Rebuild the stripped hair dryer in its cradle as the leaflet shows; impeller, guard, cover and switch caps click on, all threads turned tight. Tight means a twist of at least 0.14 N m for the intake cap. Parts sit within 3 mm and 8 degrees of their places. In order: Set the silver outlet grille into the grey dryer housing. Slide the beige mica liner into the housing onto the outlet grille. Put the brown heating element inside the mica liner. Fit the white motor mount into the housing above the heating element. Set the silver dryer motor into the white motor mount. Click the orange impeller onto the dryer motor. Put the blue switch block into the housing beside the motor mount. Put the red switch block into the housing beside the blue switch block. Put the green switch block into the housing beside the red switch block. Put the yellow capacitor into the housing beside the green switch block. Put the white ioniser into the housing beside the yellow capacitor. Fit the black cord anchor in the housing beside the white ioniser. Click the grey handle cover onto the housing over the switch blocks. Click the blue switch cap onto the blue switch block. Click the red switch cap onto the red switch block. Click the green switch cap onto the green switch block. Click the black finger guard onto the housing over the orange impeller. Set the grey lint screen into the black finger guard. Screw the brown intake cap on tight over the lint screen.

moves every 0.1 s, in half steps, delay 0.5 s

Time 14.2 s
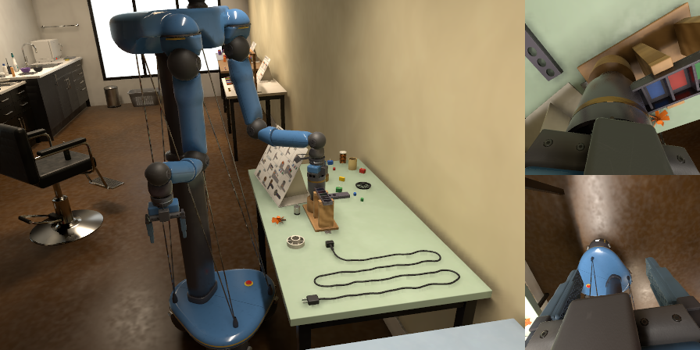C524 R413679533500600500403500477094e429640609 L550697647499600500447500415003e487637695

L500500500
hold
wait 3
L500474500
L500446500
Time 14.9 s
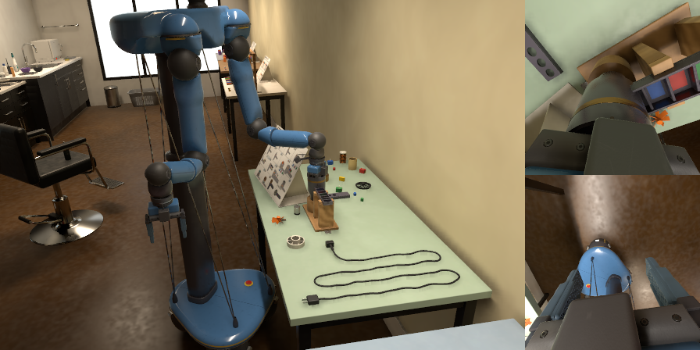C524 R413679533500600500403500477094e429640609 L550697647499600500447500415000e487637695

L500430500
L500426500
L500430500
L500442500
L501466502
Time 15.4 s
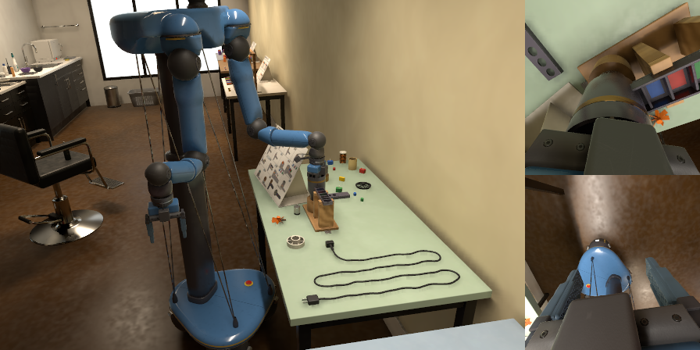C524 R414679533500600500403500477094e429640609 L550693647500600500447500415000e487637695

hold
L500500500
hold
L501498504499500498500
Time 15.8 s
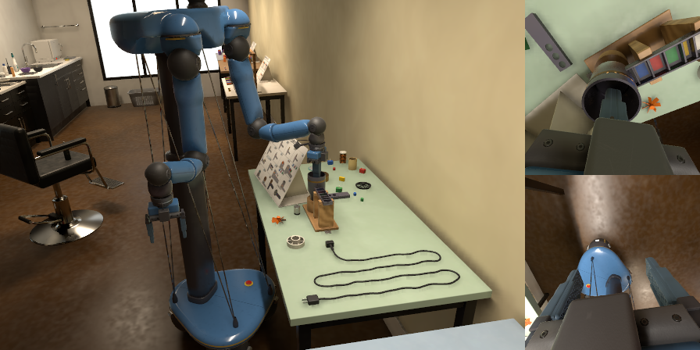C524 R413679533500600500403500477094e429640609 L550678647500600500447500415000e489636694

L512486521496496495500
L524476545495492491500
L539480574495488491500
L552488597497484493500
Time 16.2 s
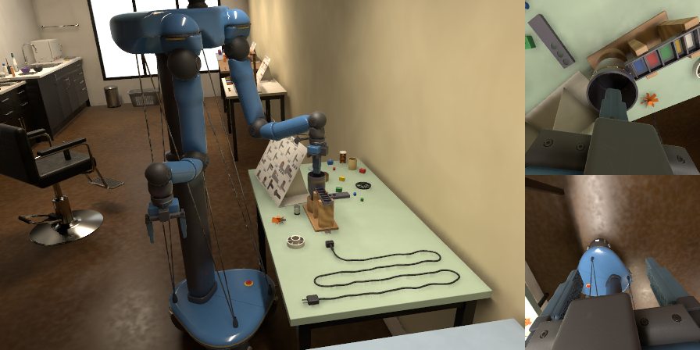C524 R414679533500600500403500477094e429640609 L550675647499600500447500415000e489636694

L557494606499480496500
L557500606500478497500
L559502604502476499500
L560504603502474499500
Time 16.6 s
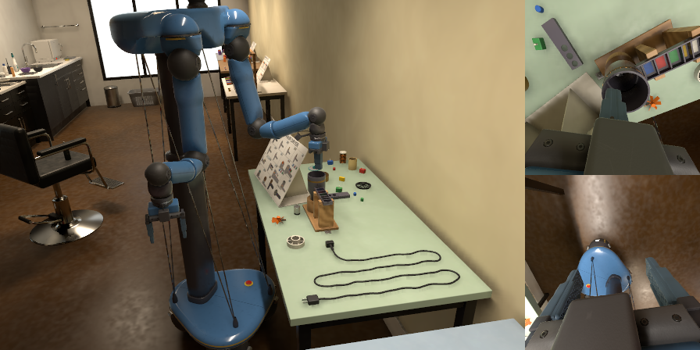C524 R413679533500600500403500477094e429640609 L556671656505600497452500412000e488637698

L562504605502474499500
L560506606503474500500
L560506606503472500500
L562504605501472502500
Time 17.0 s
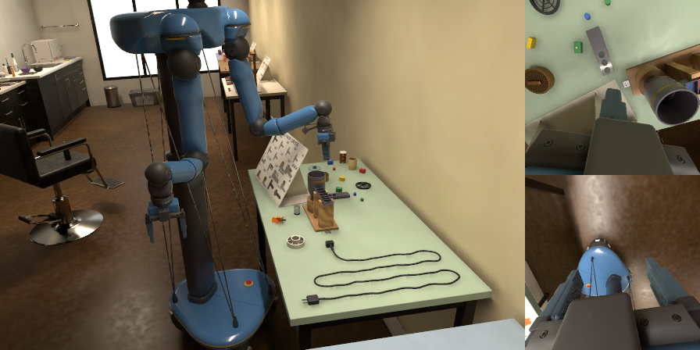C524 R413679533500600500403500477094e429640609 L567671677508600497465499406000e489637702

L560504603501472502500
L560504603501474502500
L559502604501474502500
L559500604500476503500
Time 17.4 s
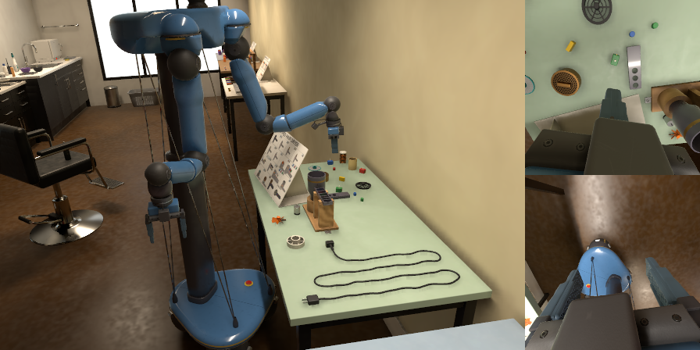C524 R413679533500600500403500477094e429640609 L582672703508600499487500401000e500634707

L556502604499478506500
L556502604499480506500
L551500595501484504500
L541500580501490504500
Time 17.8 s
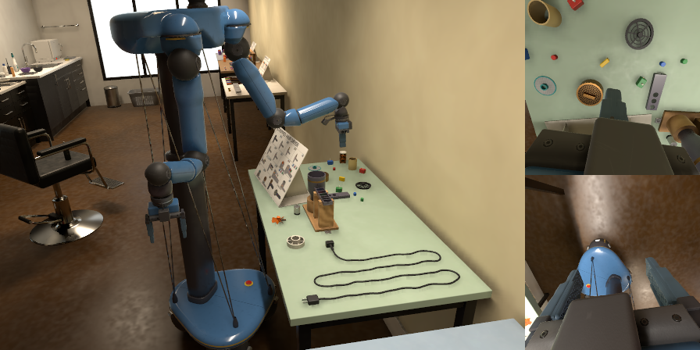C524 R414679533500600500403500477094e429640609 L595673726506600500507500400000e513628715

L524500545500494503500
L507498515
hold
hold
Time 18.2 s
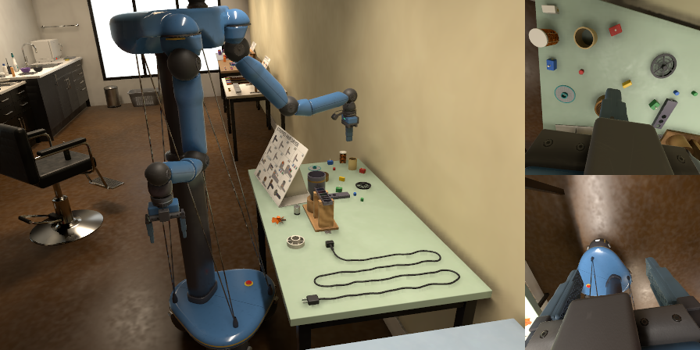C524 R414679533500600500403500477094e429640609 L607674748501600500522500402000e529615726

L500498497
hold
L503500500
L503500500
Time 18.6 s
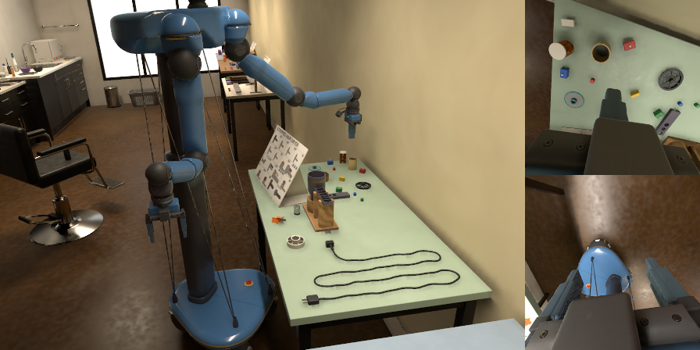C524 R414679533500600500403500477094e429640609 L610674755500600500525500403000e534610730

hold
hold
hold
B505503500
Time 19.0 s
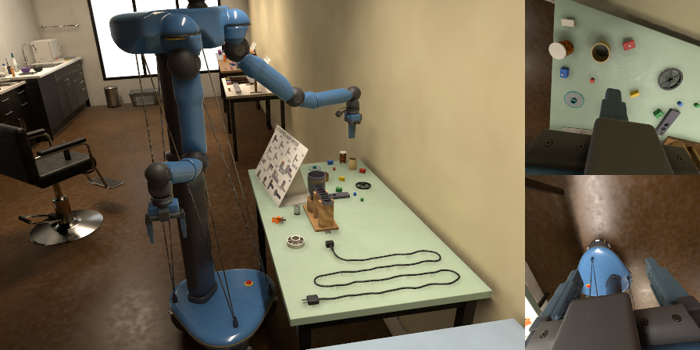C524 R413679533500600500403500477094e429640609 L610674754500600500525500403000e534610730

B512507501
B516510501
B514508501
hold
hold
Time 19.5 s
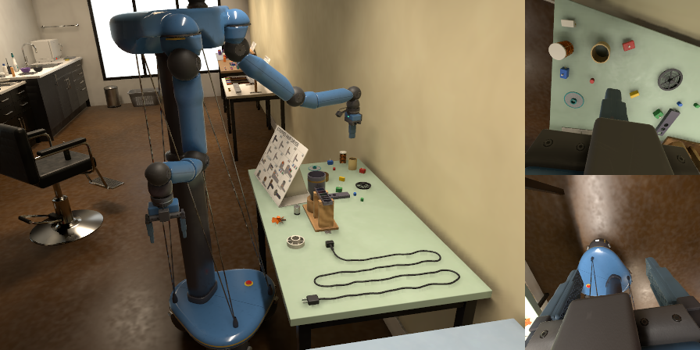C524 R414679533500600500403500477094e430640609 L610673754500600500525500403000e535609730

hold
hold
hold
hold
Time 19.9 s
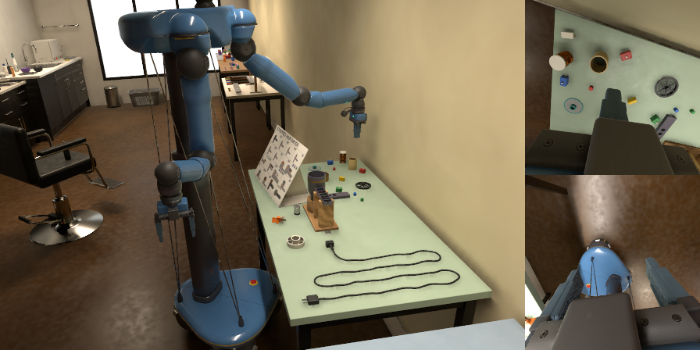C524 R423678534499600500403499477094e436640610 L618675756499600500525500403000e541609731

hold
hold
hold
hold
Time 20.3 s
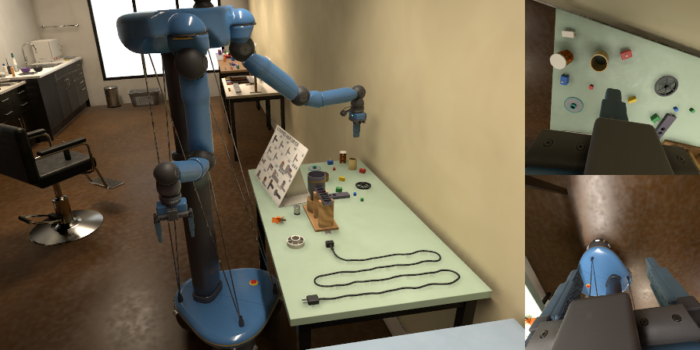C524 R419679534500600500403500477094e436640610 L615673755501600500525500403000e541609731

R494502499 L494496499
R497508500e500508500 L497506500e500508500
R503522500e500524500 L503524500e500524500
R504536502e500538500 L503540500e500538500
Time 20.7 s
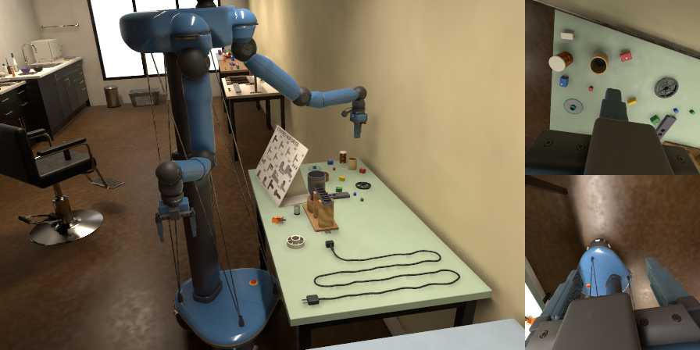C524 R421679534500600500403500477094e436640610 L617675756500600500525500403000e541609731

R503548500e501542502 L503550500e500542500
R500550500e501542502 L500550500e500540500
R497546500e500540500 L499544498e500540500
R497542500e500540500 L497538500e500540500
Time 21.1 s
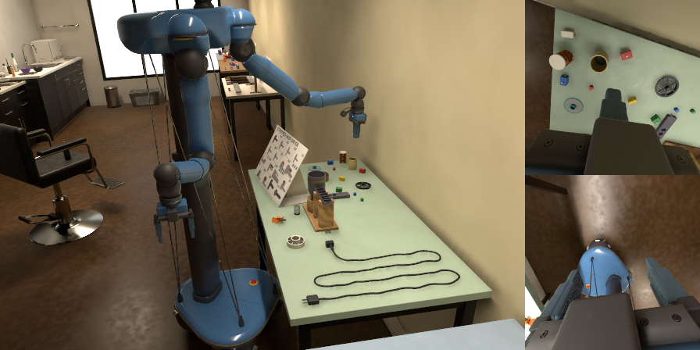C524 R420681534500600500403500477094e436642610 L616676756500600500525500403000e541612731

R499536498e500540500 L498536501e500540500
R500536500e500540500 L501538502e500540500
R500538500e500540500 L503540500e500540500
R500534500e499540498 L500534500e500542500
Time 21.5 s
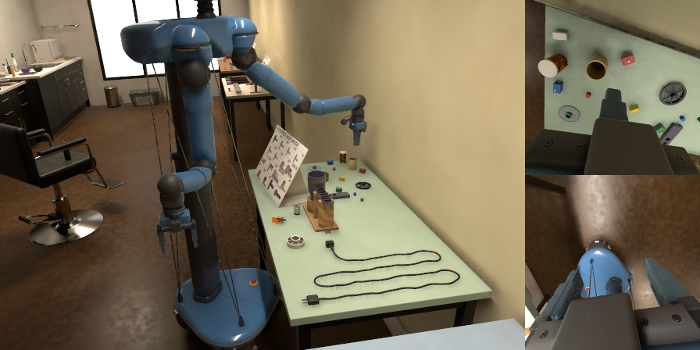C524 R421692534500600500403500477094e436651610 L617687756500600500525500403000e541621731

R500520500e499534496 L500520500e499536498
hold
L499498498
hold
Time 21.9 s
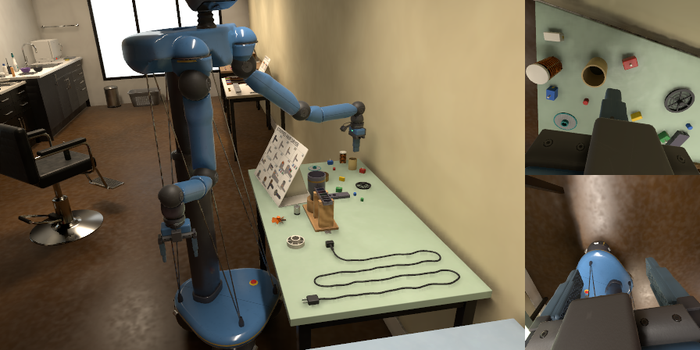C524 R421700534500600500403500477094e436658610 L616695756500600500525500403000e541628731

R500502500
hold
L498506510500498500500
L494516528500496500500
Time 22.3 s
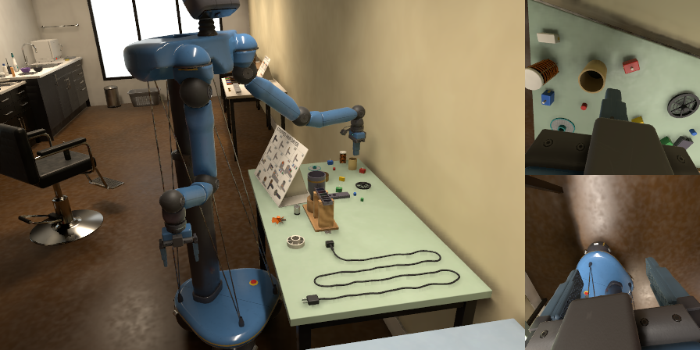C524 R421703534500600500403500477094e436665610 L617698756500600500525500403000e541635731

L491526540500492500500
L493530542500492500500
L494524531500494500500
L497510515
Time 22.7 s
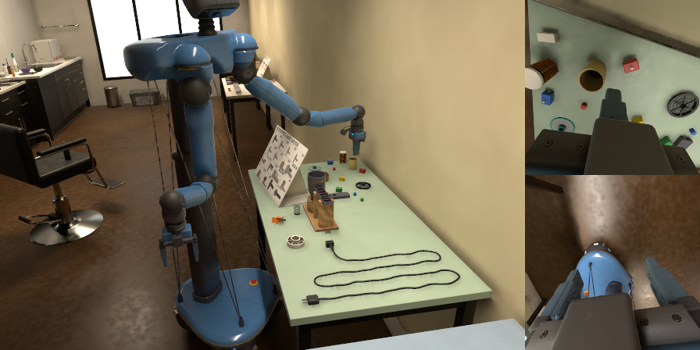C524 R421703534500600500403500477094e436665610 L617699756500600500525500403000e541634731

hold
hold
L499500498
hold
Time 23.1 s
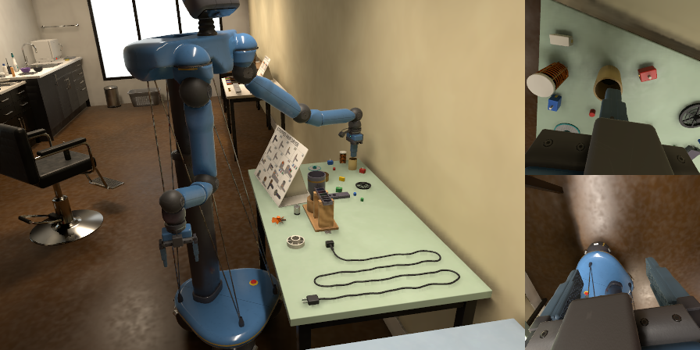C524 R421703534500600500403500477094e436665609 L615705764500600500531500405000e542631736

hold
L498502501
hold
hold
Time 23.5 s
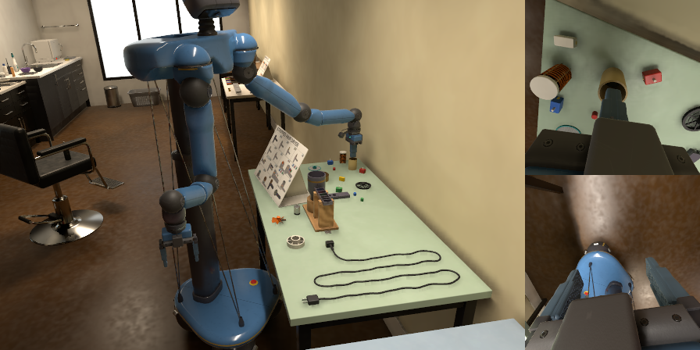C524 R421703534500600500403500477094e436665609 L615705765500600500531500405000e542631736

hold
L502506499
L502512496
L500514497
L500516500502500499514
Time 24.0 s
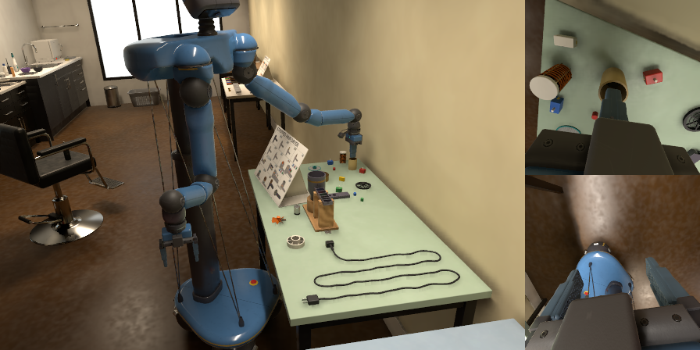C524 R421703534500600500403500477094e436665610 L614705765500600500531500405000e542631736

hold
L500502500
hold
hold
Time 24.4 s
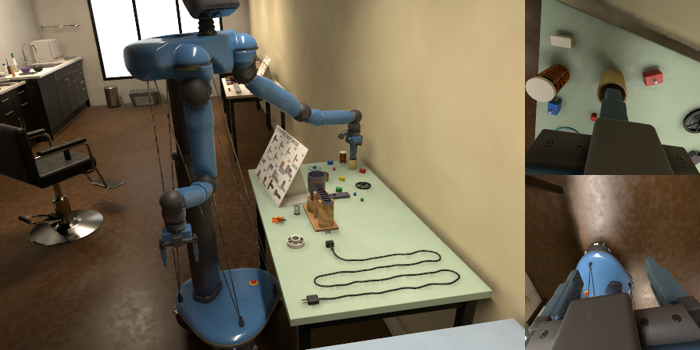C524 R421703534500600500403500477094e436665610 L615707764500600500531500405000e542631736

hold
L500494500
L500470500
L500450500
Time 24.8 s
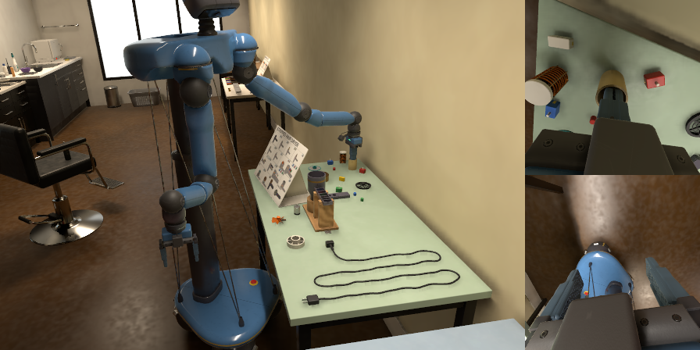C524 R421703534500600500403500477094e436665610 L615709764500600500531500405012e542630736

L497462500
hold
hold
hold
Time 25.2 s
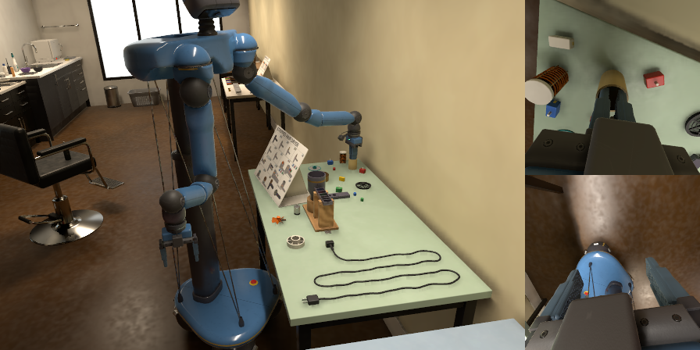C524 R421703534500600500403500477094e436665610 L615706765500600500531500405012e542632735

hold
hold
hold
R500496500 L500494500
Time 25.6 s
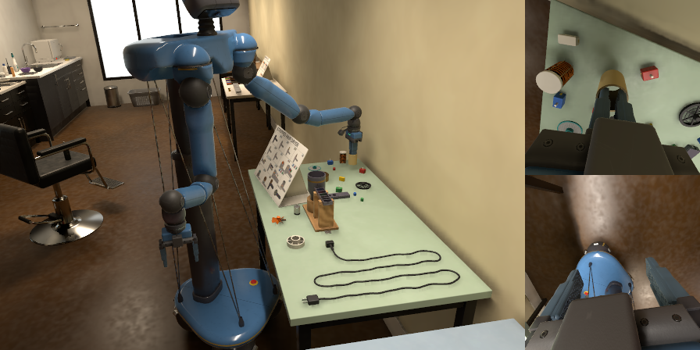C524 R421703534500600500403500477094e436665610 L614701764500600501531500405012e540633735

R500484500e500484500 L500484500e503480500
R500470500e500466500 L500470500e503462500
R500458500e500456500 L500456500e501454502
R498450501e499458498 L499448498e500458500
R497448500e500458497 L500448500e500460500
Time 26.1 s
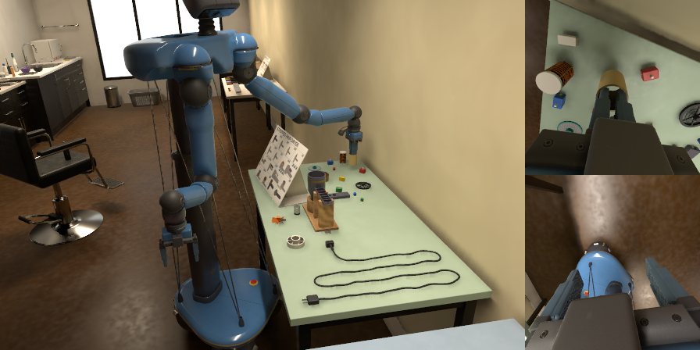C524 R421703534500600500403500477094e436665609 L615701764500600500531500405012e540633735

R499452498e500460497 L500454500e501458502
R500458500e500460500 L500458500e501458502
R501462502e500460500 L500460500e501458502
R501460502e500460500 L500460500e501458502
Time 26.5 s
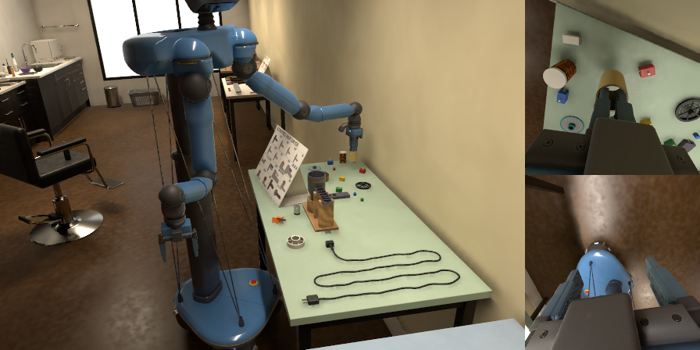C524 R421696534500600500403500477094e436656609 L615693765500600500531500405012e541624735

R500462500e500460500 L498462501e501458502
R499474498e500460503 L498472501e501456502
R500488500
L499496498
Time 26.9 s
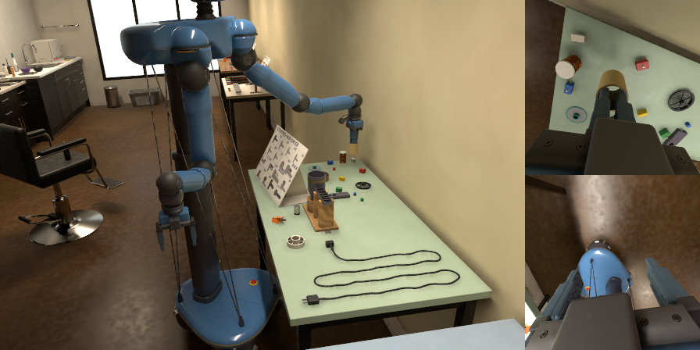C524 R421685534500600500403500477094e436647609 L615683764500600500531500405012e541615735

hold
hold
L500500500
L497498497
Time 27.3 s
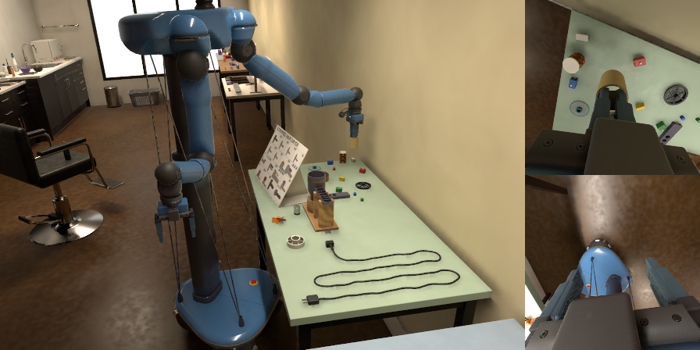C524 R421678534500600500403500477094e436639610 L615676765500600500531500405012e541607735

L485494471499504498500
L466488442500508497500
L453484420501512494500
L444480401501516492500
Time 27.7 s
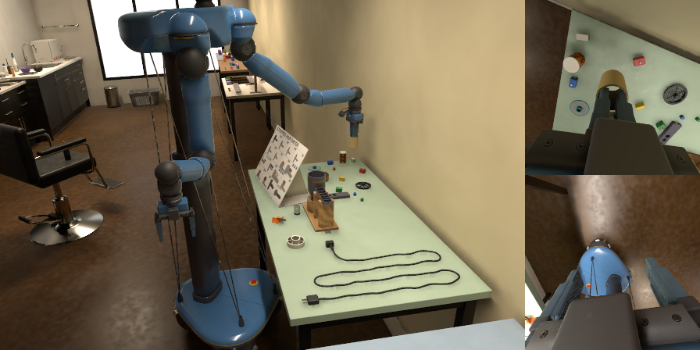C524 R421678534500600500403500477094e436639610 L615676764500600501531500405012e541608735

L439478392501520492500
L437476389501524492500
L438476391499526493500
L438478391499526493500
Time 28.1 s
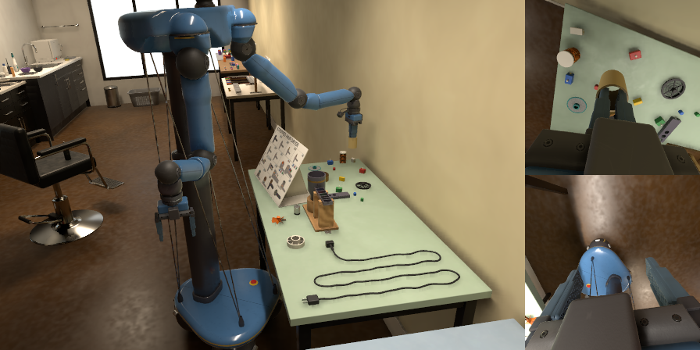C524 R421678534500600500403500477094e436639610 L610675756502600501527500404012e531619728

L439476390498528491500
L438476388498530491500
L437476389498530491500
L435476388497530493500
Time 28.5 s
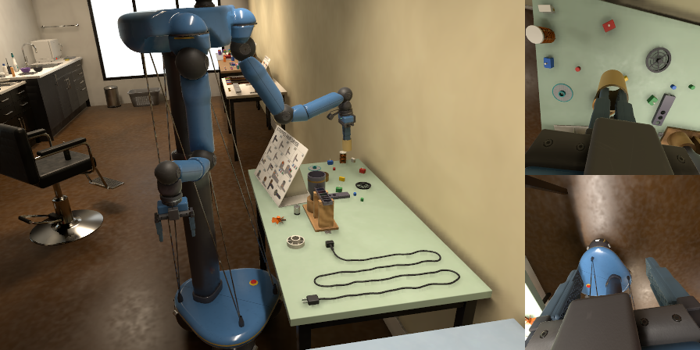C524 R421678534500600500403500477094e436639610 L598670735509600501513500401012e517629719

L437476386497530493500
L438476388495530494500
L437478389493528495500
L435482388493526495500
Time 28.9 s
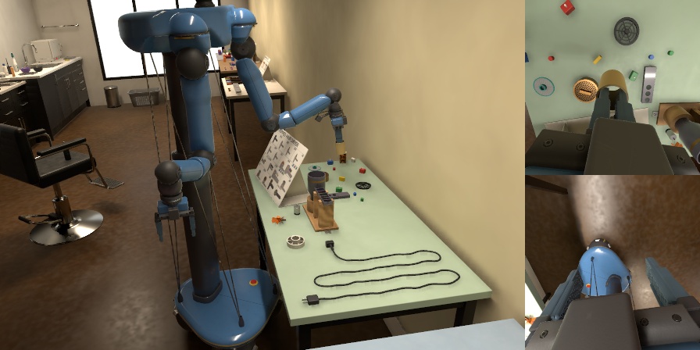C524 R421678534500600500403500477094e436639610 L585665711516599498492499400012e501636710

L434488386495524497500
L434496386497522500500
L439506395498518504500
L446516410501514507500
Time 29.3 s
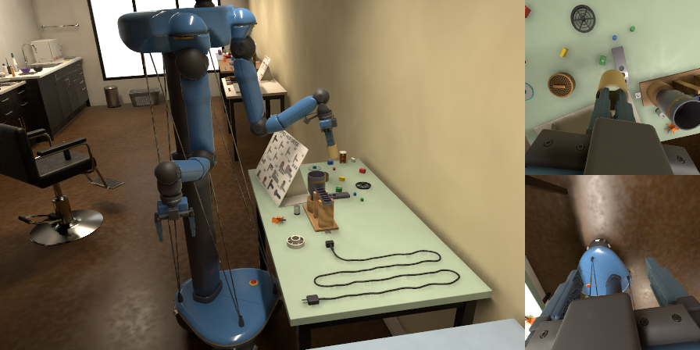C524 R421678534500600500403500477094e436639610 L569659684521597491468499405012e487639706

R500500500 L460518437503510507500
L483508473
hold
L500500500
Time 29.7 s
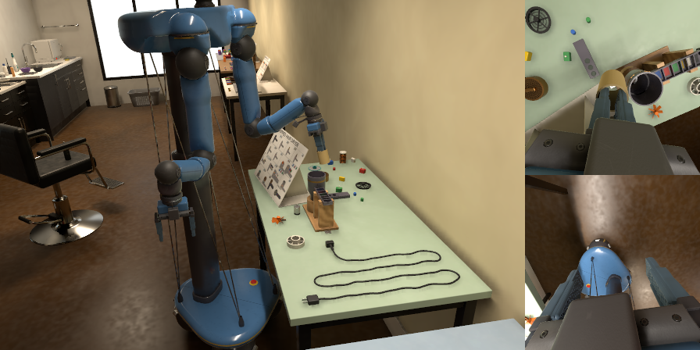C524 R421678534500600500403500477094e436639610 L555657659521597486452498412012e484639705

hold
hold
hold
L503522497506500508500
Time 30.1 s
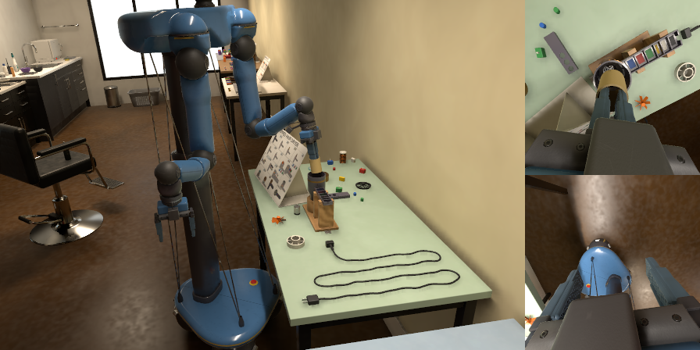C524 R421678534500600500403500477094e436639610 L548660649516598487447498415012e484639703

L506546495511500514500
L508560494514500517500
L508568494514500517500
L505570493510500512500
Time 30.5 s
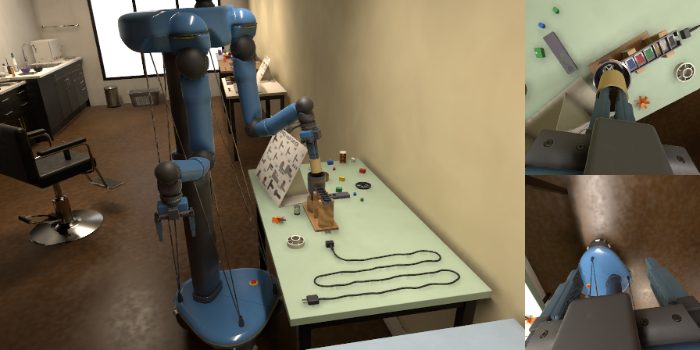C524 R421678534500600500403500477094e436639610 L548660649516598486447497415012e484639703

L502564496506500508500
L500544500
L500526500
L500518500
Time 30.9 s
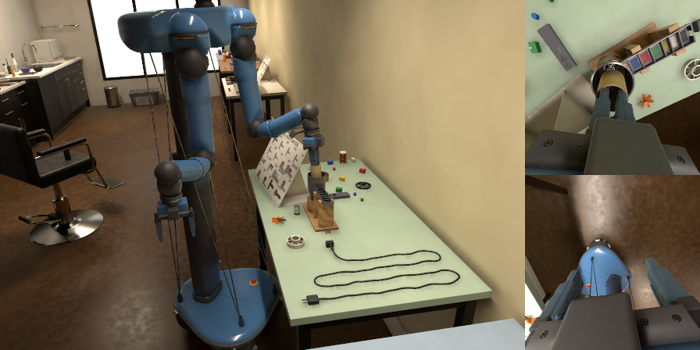C524 R421678534500600500403500477094e436639610 L549669648507600494447498415012e488638700

L498516501
L500518500
L500522500
L500530500
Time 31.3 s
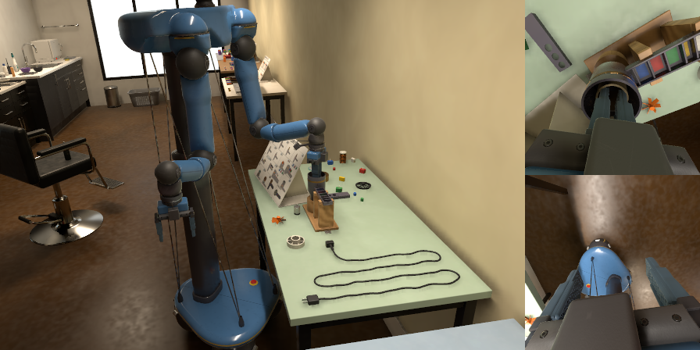C524 R421678534500600500403500477094e436639610 L550683647500600499448500415012e490638698

L500536500
L500538500
L500536500
L500522500
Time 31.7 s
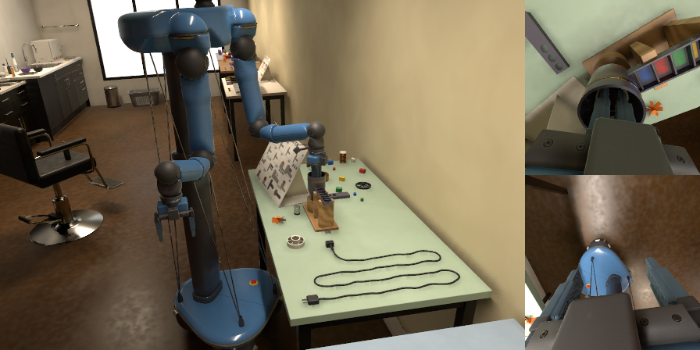C524 R421678534500600500403500477094e436639610 L550687647501600499448500415012e489638699

hold
hold
hold
hold
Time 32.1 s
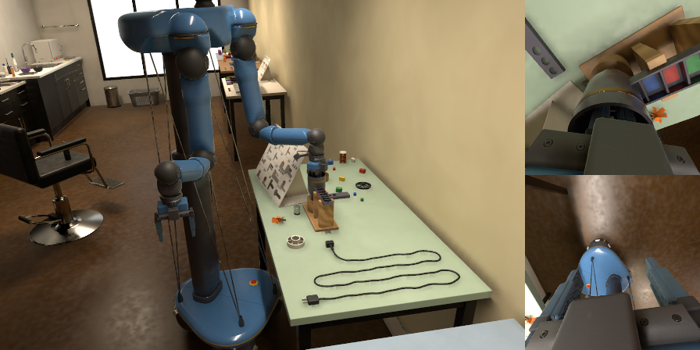C524 R421678534500600500403500477094e436639610 L550696647500600499448500415012e489638699

hold
L500498500
hold
L500498500
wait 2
L500500500500500500494
L500500500500500500494
L500498500500500500494
hold
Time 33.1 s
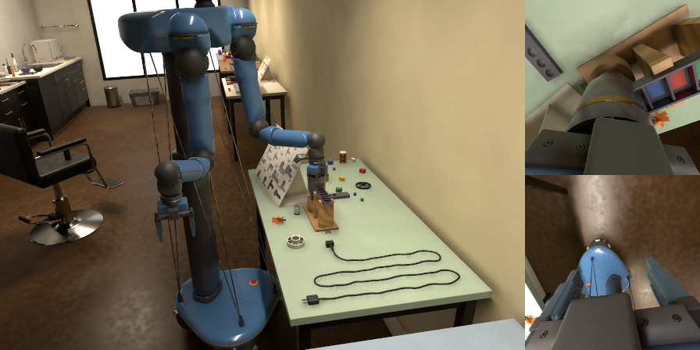C524 R421678534500600500403500477094e436639610 L550697647501600499448500415012e489638699

hold
L500500500500500500495
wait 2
L500466500
L500430500
L500412500
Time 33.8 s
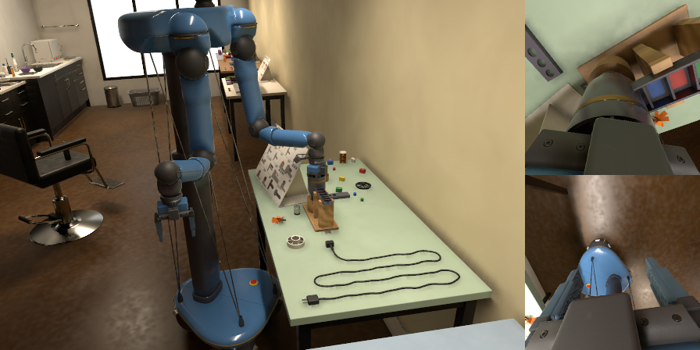C524 R421678534500600500403500477094e436639610 L550697647501600499448500415002e489638699

L500410503
L506424513497498497500
L514444530495496494540
L527464566497490493540
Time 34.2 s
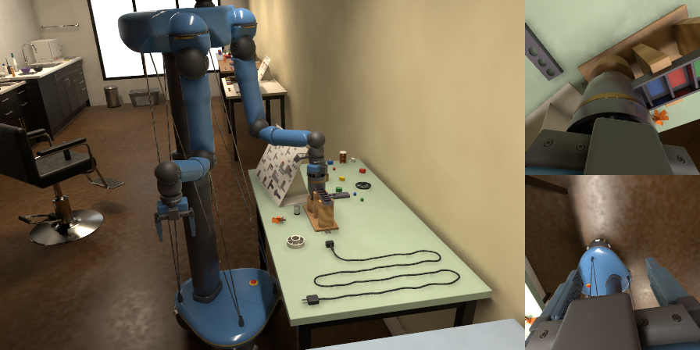C524 R421678534500600500403500477094e436639610 L550692647501600499447500415000e489638699

L538480598497486493540
L545490613498482494540
L546496617500478497540
L546498617502476499540
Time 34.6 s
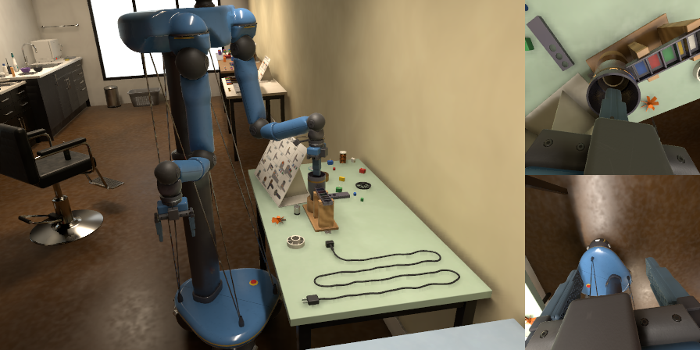C524 R421678534500600500403500477094e436639610 L551676648502600498448499415000e490638698

L544500616503474497532
L546502614503472497500
L546502617503472500500
L544502619503470500500
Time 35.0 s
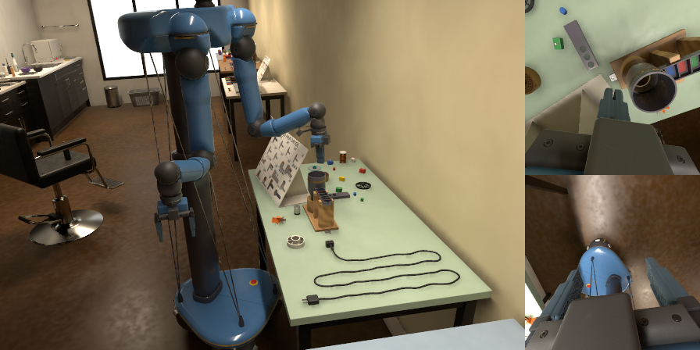C524 R421678534500600500403500477094e436639610 L560670670508600495459499409016e487639705

L544500619503470500500
L544500619503470500500
L546500617501468502500
L546502617501470502500
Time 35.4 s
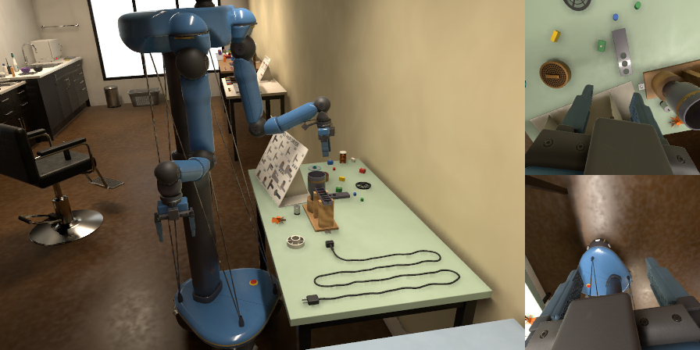C524 R421678534500600500403500477094e436639610 L570670695510600497478500402055e491638708

L546500617501470502500
L543500617500470503500
L543500617500472503500
L543500617501474504500
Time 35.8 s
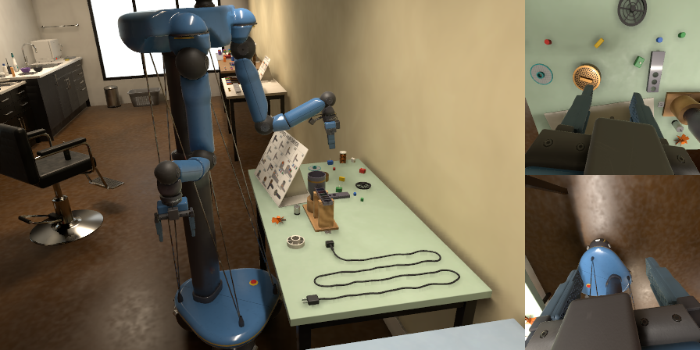C524 R421678534500600500403500477094e436639610 L579670721509600500501500400055e500636713

L544500619501476504500
L543502617500478503500
L540502614498480504500
L537502604498482504500
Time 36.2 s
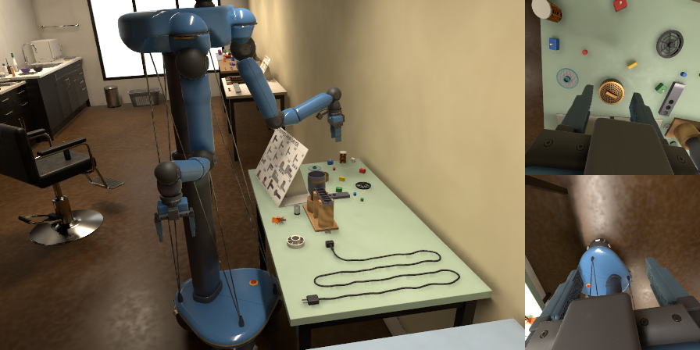C524 R421678534500600500403500477094e436639610 L589670747507600501523499403055e513630723

L533502589498486504500
L521500558500492503500
hold
L501498502
